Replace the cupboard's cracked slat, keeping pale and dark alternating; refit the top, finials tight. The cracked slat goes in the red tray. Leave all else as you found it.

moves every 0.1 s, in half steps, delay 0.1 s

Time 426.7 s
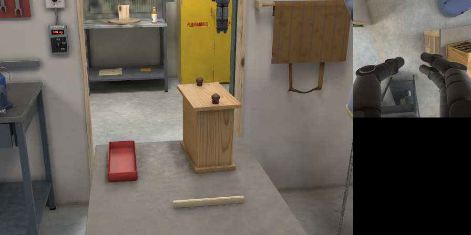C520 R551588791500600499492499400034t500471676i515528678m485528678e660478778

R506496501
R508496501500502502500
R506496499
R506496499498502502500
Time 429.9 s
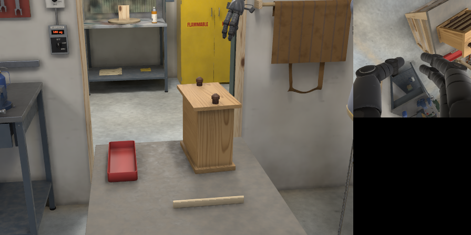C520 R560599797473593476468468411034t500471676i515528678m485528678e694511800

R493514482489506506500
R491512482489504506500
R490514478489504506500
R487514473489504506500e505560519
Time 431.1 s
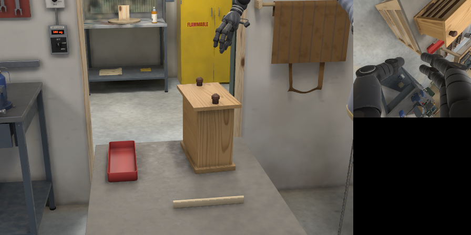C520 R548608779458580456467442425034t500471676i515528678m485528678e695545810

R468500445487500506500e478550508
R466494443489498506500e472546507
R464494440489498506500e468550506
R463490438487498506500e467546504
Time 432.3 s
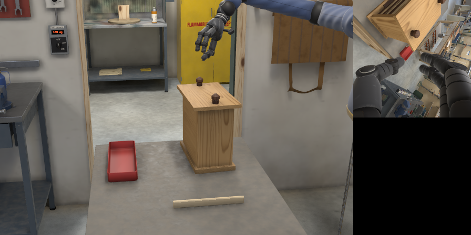C520 R525605737457563435474422443034t500471676i515528678m485528678e670574812

R483498417490496490500e449516490
R487498418490496490500e445516492
R487500416492496488500e441512489
R489498417494496487500e439508487
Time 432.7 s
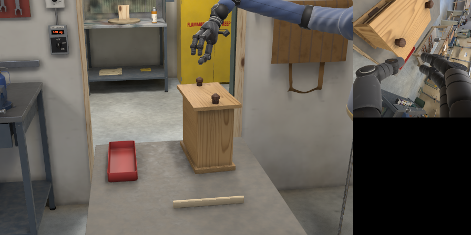C520 R521605719464560429469420448034t500471676i515528678m485528678e657578810

R492496415494494487500e440506485
R493494417494494487500e440498485
R495492418496494487500e440494483
R499492420498496487500e442492483
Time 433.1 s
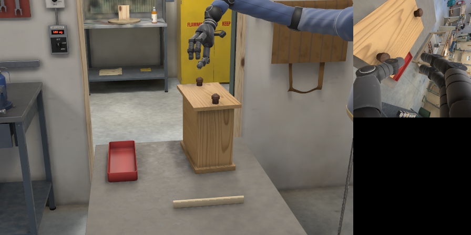C520 R518605701473560425463422450034t500471676i515528678m485528678e643578807

R501494421501496486500e441484481
R503492421501494486500e443484477
R504490423502494488500e445480478
R506492426504496489500e445478478
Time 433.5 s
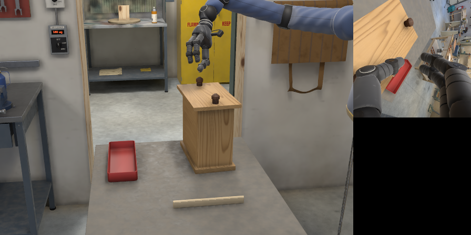C520 R518604684482563424457426449034t500471676i515528678m485528678e629575802

R507490428504496489500e447470478
R509490430505496487500e448468474
R512492437507498487500e451470477
R511492439508498489500e454466473
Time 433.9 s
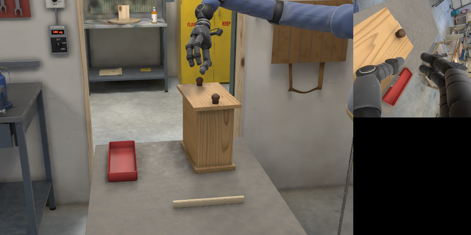C520 R520603668491567426452432445034t500471676i515528678m485528678e616569797

R513490441508498489500e457460471
R515492444510498490500e457460471
R514492448512498490500e457456471
R515494452512500490500e462456473
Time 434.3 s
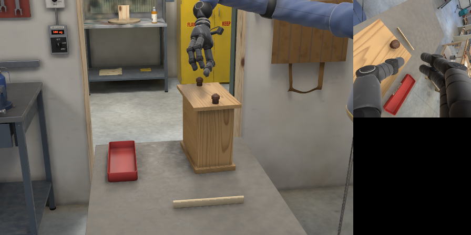C520 R522602656498572431447440440034t500471676i515528678m485528678e606560790

R514494456512500492500e468454474
R516494460512500492500e469452470
R515494462514502492500e469450468
R515496466514502492500e473450469
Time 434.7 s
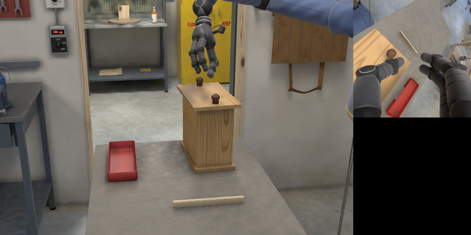C520 R525602647503578437443450435034t500471676i515528678m485528678e597549783

R516496470514502492500e477448469
R515496472513502494500e479450470
R515498476515504495500e480452468
R512498480515504495500e482452468
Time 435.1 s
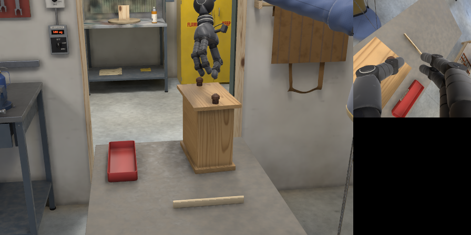C520 R528602641506584446439460431034t500471676i515528678m485528678e592537776

R511496484515504495500e486450469
R511496486515506497500e489450470
R512496488515506497500e491450470
R512496492515506497500e493450470
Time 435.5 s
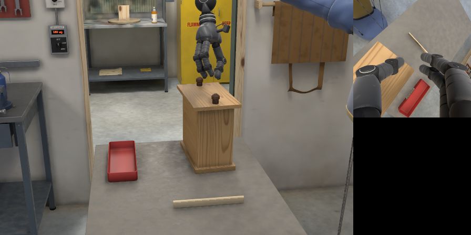C520 R530602638507589455435470430034t500471676i515528678m485528678e588526769

R509496494514506499500e493454470
R509496494514506499500e495456471
R509496498514506499500e497456471
R506496499514506499500e499458473
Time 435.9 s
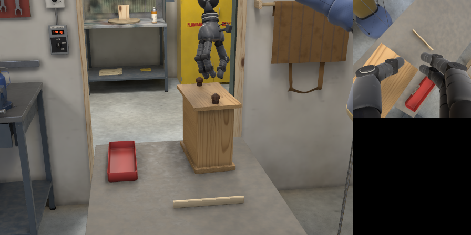C520 R532602638507593465431479430034t500471676i515528678m485528678e587515762

R506496501514508499500e499458471
R508496501512508500500e503460474
R508494501512506500500e504462476
R505494505512506500500e503464474
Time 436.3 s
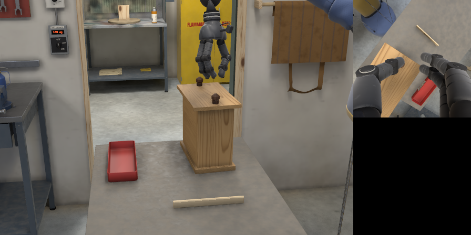C520 R533602639506596474427486433034t500471676i515528678m485528678e587505755

R503492505512508500500e503464474
R503492505512508500500e504466476
R505494507510506500500e506470479
R505492507510506502500
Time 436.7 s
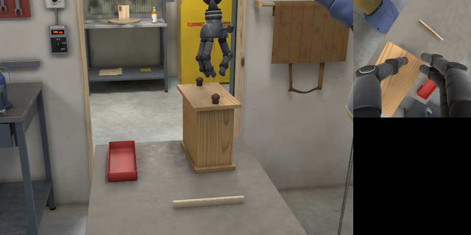C520 R533601641505598482423492436034t500471676i515528678m485528678e588496749

R505494507510506502500e506474481
R503494507510506502500
R503492507510506502500e506474481
R503492507508506501500e507474483
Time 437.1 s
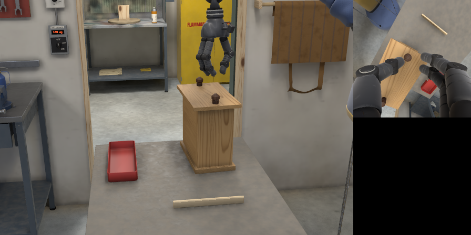C520 R534600643503599488421495439034t500471676i515528678m485528678e589490745

R501492504506506501500e507480485
R503494505506506501500e505484487
R503492505506504501500
R503492505506504501500
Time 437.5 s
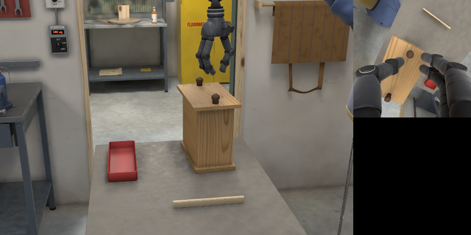C520 R534599645502600494418498443034t500471676i515528678m485528678e591484741

R501496504506504501500e504488489
R502496502506502501500e505486487
R502494500504502501500e503490493
R502494500
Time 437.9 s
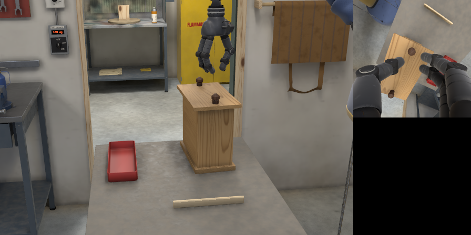C520 R534598647501600498416500445034t500471676i515528678m485528678e592481738

R504496503502502500500
hold
R502496498
R501496496502500500500
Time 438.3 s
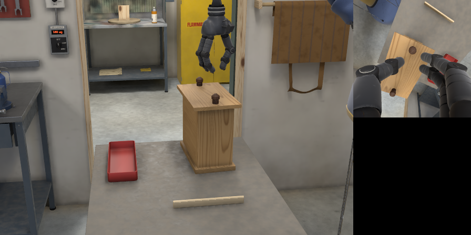C520 R534598648501600499416500446034t500471676i515528678m485528678e593480738

hold
R503498496
hold
hold
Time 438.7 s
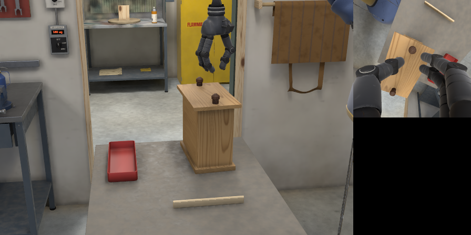C520 R534598648500600500416500446034t500471676i515528678m485528678e593480737

hold
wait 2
R502498498
hold
hold
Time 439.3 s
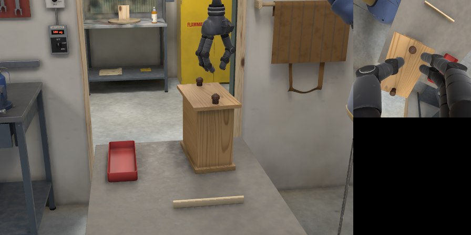C520 R534598648500600500416500446034t500471676i515528678m485528678e593480737

R503498496
R503504496
R503520496
R505538497500498502500e485520503
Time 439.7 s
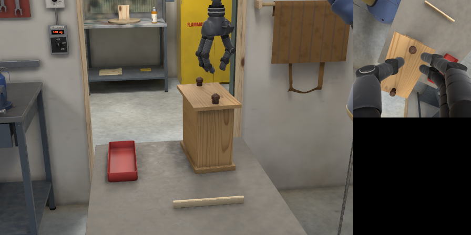C520 R534599648500600500416500446034t500471676i515528678m485528678e592480737

R503554496500496502500e479526504
R503554496e475530503
R503542496500498500500e479526504
R503526496e487518504
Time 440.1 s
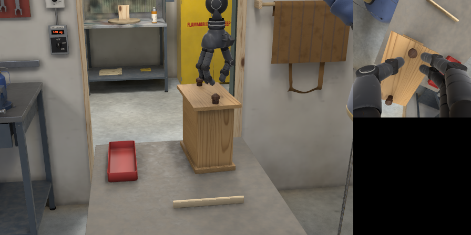C520 R534610648500600500417500445034t500471676i515528678m485528678e588485737

hold
R504500499
hold
hold
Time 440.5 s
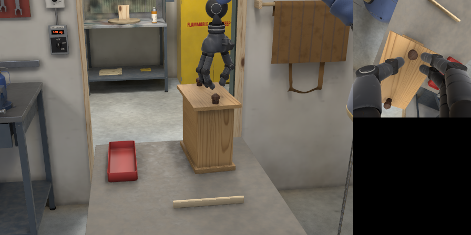C520 R534613648500600500417500444034t500471676i515528678m485528678e587487737

R503506496500506500500
R503518494500516500500
R503530494500524500500
R505536497500530500500
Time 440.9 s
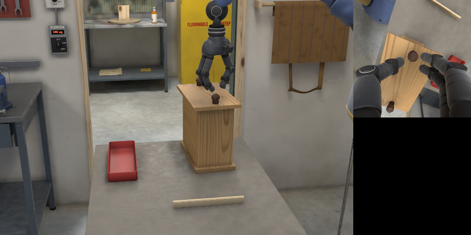C520 R534616647500600500413500451034t500471676i515528678m485528678e585488738

R505536497500532500500e481526503
R503530496502528500500
R505522497502522500500
R503514496500516500500
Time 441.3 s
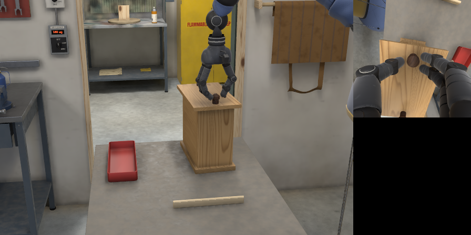C520 R534624647500600500404500472034t500471676i515528678m485528678e581493737

hold
R502500498500502500500
hold
hold
Rt500504500i500496500m500496500
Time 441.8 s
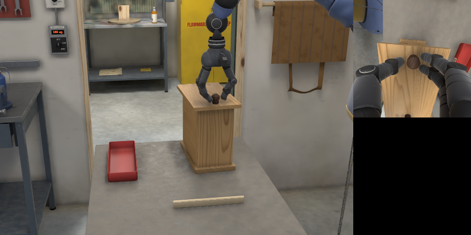C520 R534625647500600500403500477034t500471676i515528678m485528678e580495738

R503496496500498502500
R503496496500496502500t500504500i500495500m500495500
R502498498500494500500t500504500i500495500m500495500
R502498498500492500500t500504500i500495500m500495500
